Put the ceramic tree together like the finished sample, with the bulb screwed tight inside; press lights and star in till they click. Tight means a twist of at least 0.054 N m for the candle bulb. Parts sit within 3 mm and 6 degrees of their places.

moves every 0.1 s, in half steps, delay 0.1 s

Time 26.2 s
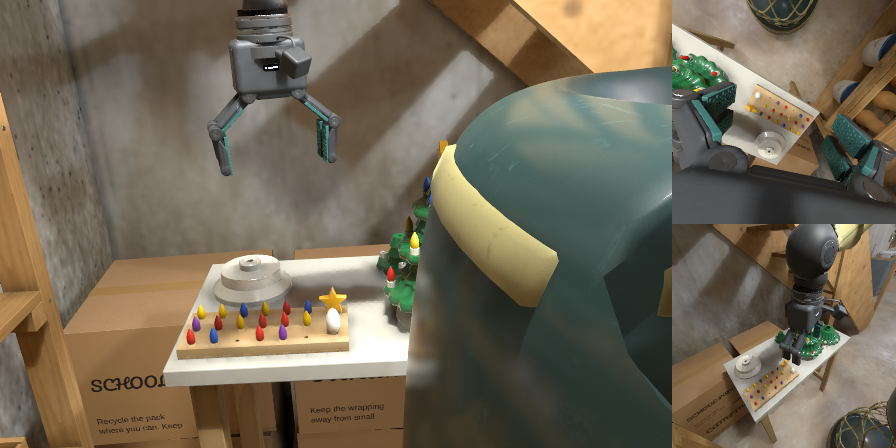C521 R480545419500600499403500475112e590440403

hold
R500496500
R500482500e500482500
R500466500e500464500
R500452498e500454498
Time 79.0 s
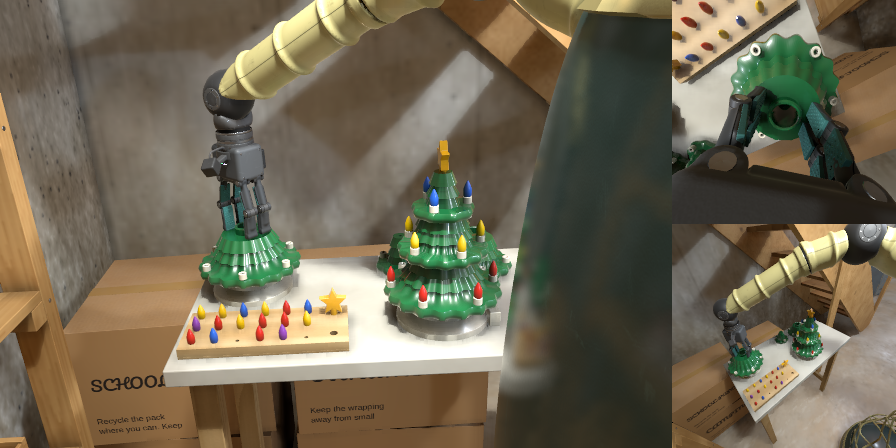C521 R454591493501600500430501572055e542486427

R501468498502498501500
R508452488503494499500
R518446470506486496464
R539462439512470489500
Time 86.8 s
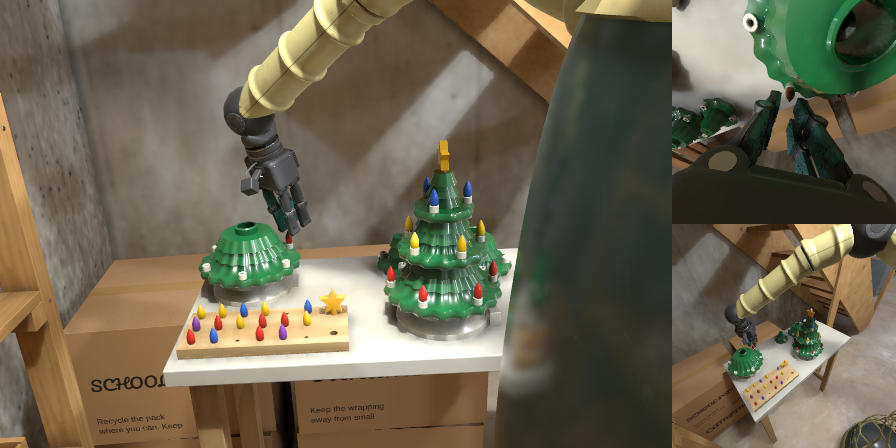C521 R474594505522595522430500572019e538480421

R527462423500466500500e545404466
R530488394500454500500e545404460
R525510378498448499500e537416457
R507532376498446499500e516442463
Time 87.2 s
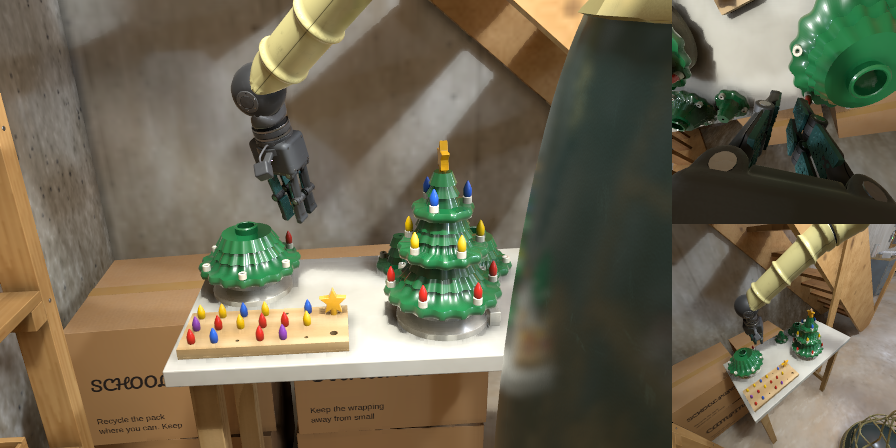C521 R479585490516595527415499553019e547460414

R487550380498446499500e493468468
R471564389499452497500e473492472
R465566402499458497500e461506477
R471560429498468499500
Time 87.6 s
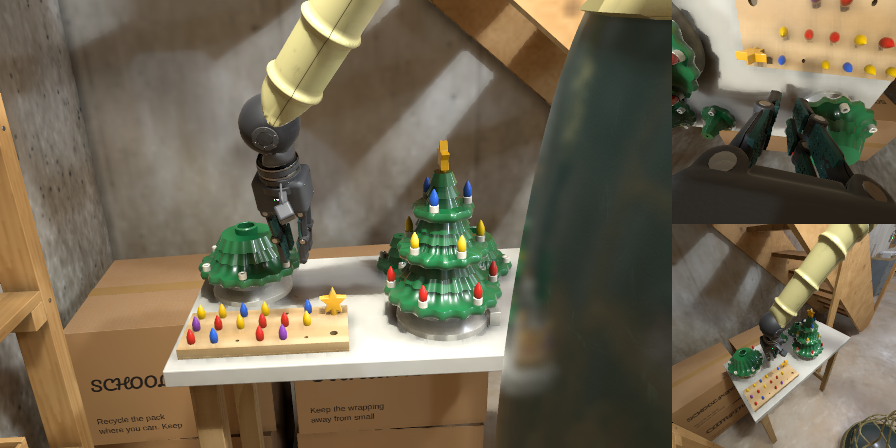C521 R477595464505595531401500516019e546452406

R483548456497480501500
R494532481
R497518495
R500508500500500500500
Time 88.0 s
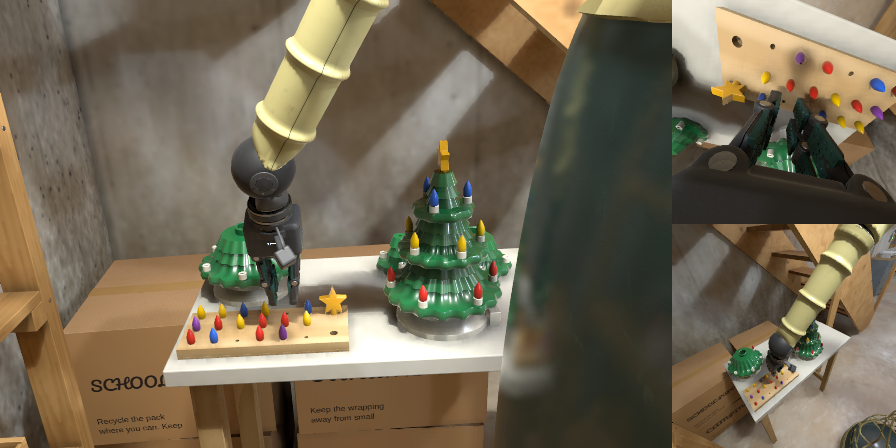C521 R473605454500595531400500500019e539454403

hold
R500500500
hold
hold
hold
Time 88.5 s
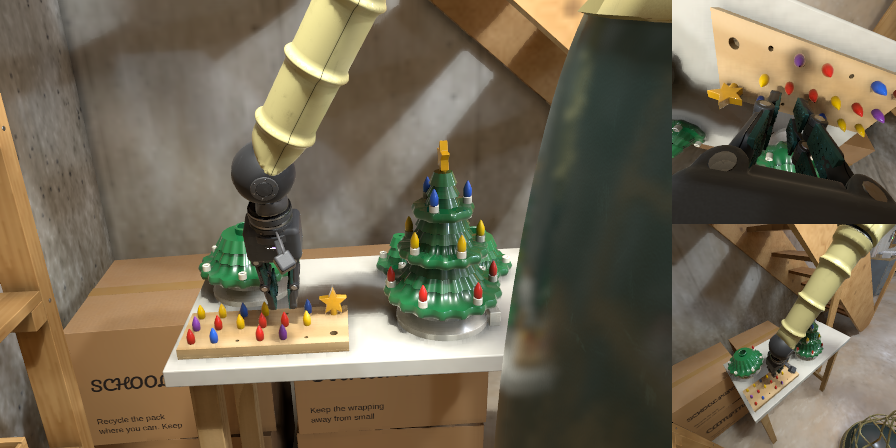C521 R473607454500595531400500500019e538455403

hold
R502514501
R501528503
R499534502
R498530499
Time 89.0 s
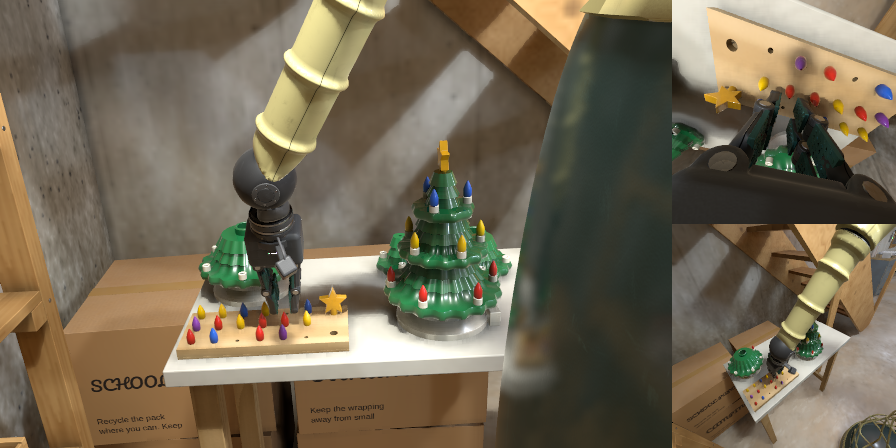C521 R473610454500595531400500500019e536457403

R499522497e490516505
R501512498500500500480
hold
hold
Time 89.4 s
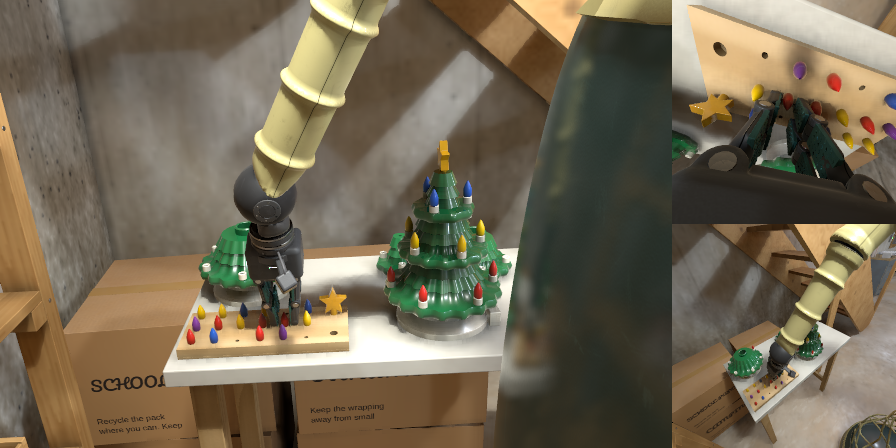C521 R473615454500595531400500500019e534460404

hold
R500498500
R500488500
R499472502
